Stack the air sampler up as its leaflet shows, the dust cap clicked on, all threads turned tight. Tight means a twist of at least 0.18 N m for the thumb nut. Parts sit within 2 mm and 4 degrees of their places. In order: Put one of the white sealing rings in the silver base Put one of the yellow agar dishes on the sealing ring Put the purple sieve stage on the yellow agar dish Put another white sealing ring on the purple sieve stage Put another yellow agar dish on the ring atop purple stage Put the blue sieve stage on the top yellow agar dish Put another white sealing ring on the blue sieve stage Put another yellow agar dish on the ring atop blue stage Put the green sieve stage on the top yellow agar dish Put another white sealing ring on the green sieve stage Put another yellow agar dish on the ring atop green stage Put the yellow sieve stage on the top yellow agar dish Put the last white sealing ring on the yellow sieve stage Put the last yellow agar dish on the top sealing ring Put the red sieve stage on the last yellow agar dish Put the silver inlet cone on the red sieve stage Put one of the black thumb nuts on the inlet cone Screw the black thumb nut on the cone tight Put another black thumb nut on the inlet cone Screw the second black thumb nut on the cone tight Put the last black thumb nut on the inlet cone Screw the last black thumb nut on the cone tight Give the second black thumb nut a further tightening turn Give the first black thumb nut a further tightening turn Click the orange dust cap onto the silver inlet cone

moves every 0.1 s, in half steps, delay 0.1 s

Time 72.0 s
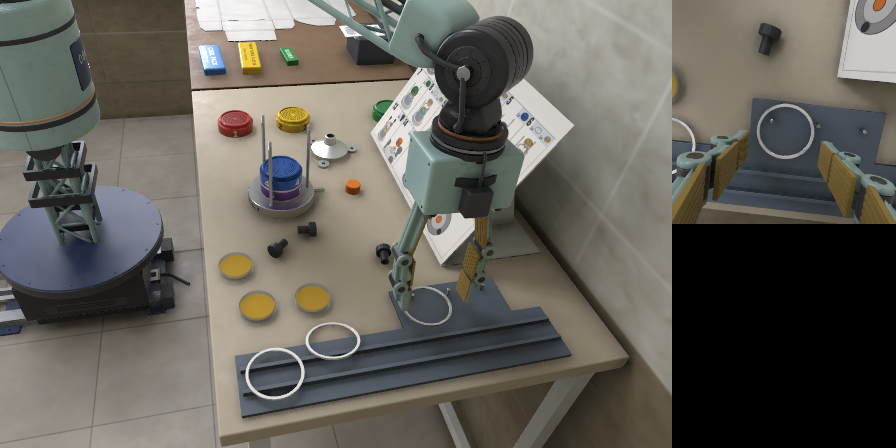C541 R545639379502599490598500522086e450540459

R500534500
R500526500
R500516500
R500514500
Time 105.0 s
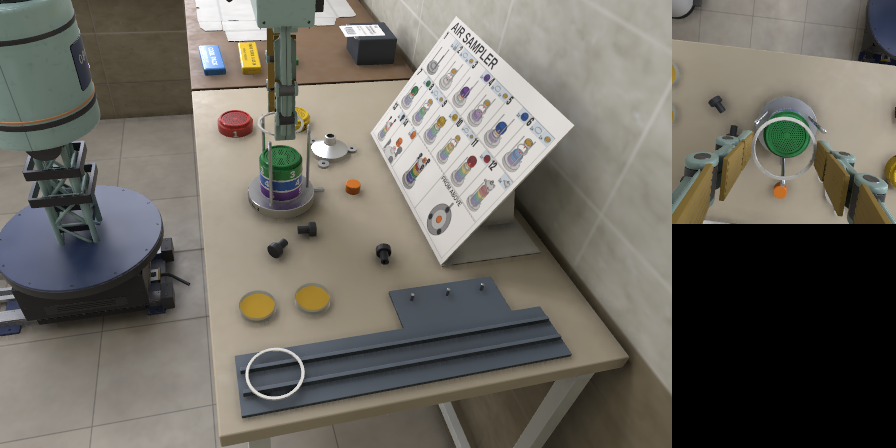C541 R482612445500600500476500597077e416444491

R501558502
R500526500
hold
R500498500500500500500
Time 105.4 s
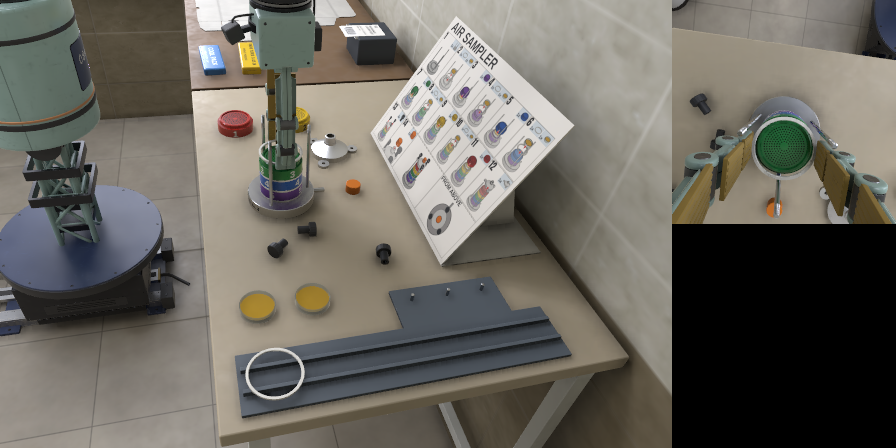C541 R482622445500600500475500597077e419448488

R500498500
hold
R500504500
R500506500
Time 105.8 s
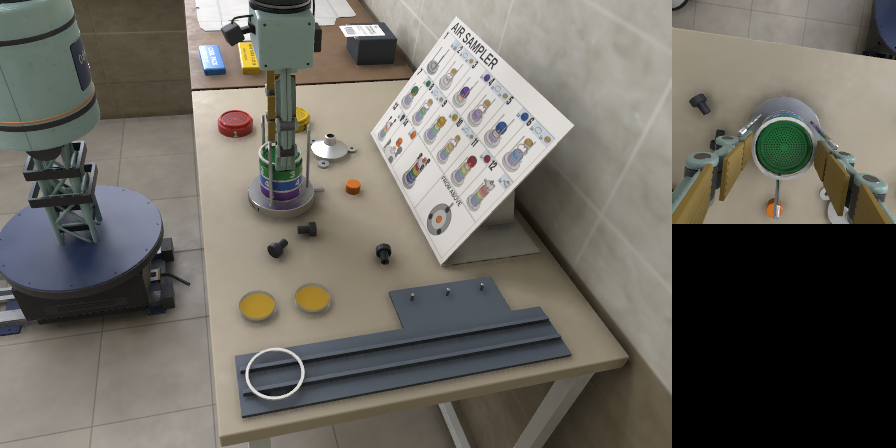C541 R482622445500600500475500597077e419448488

R500510500
R500508500
R502508499
R500508500
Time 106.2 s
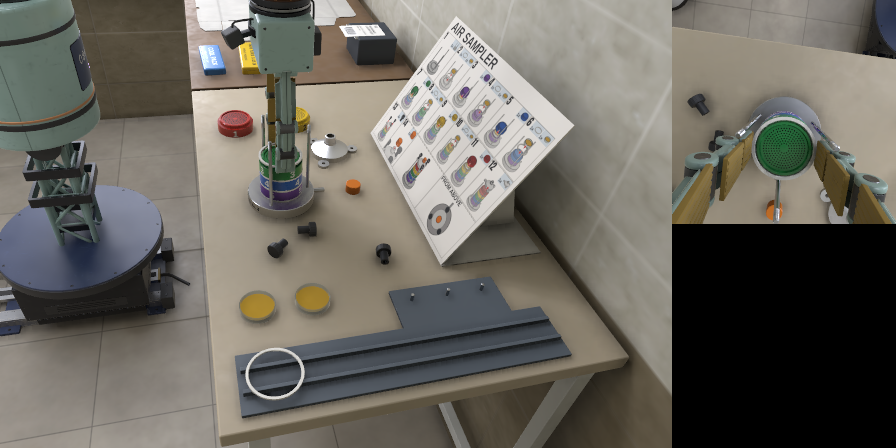C541 R482624445500600500475500597077e420449488

hold
hold
hold
R500500500500500500510
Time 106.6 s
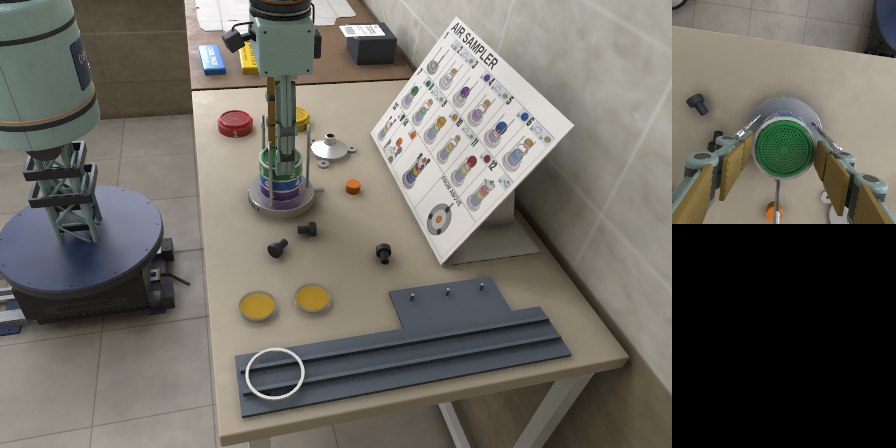C541 R482625445500600500475500597077e420449488

R500500500500500500509
hold
hold
hold
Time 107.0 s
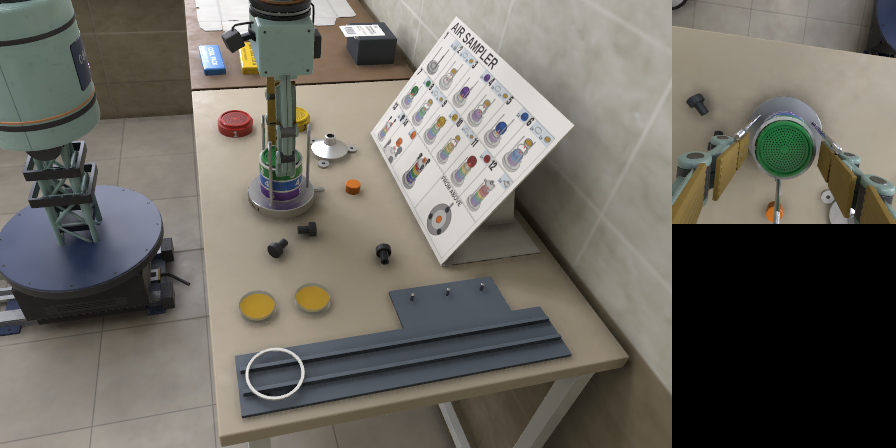C541 R482625445500600500475500597086e420449488

hold
R500478500
R500452500
R501420498
R503404491
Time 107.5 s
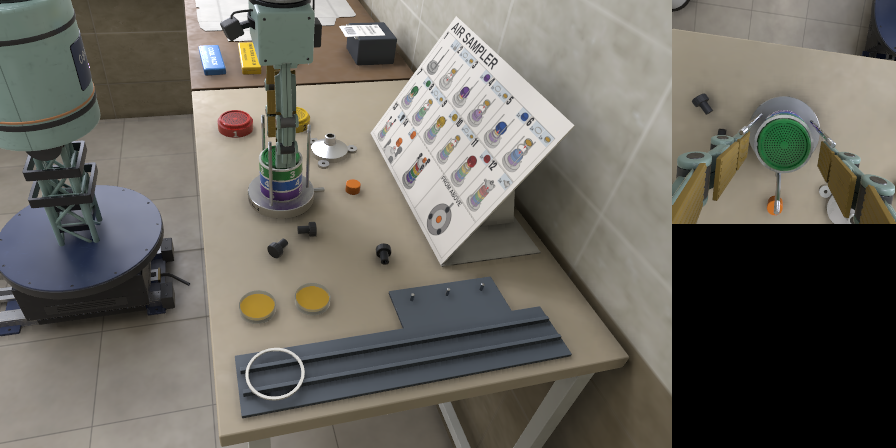C541 R482616445500600500475500597086e417444490

R509410468
R514432444502500501500
R524476413
R528508398502500501482
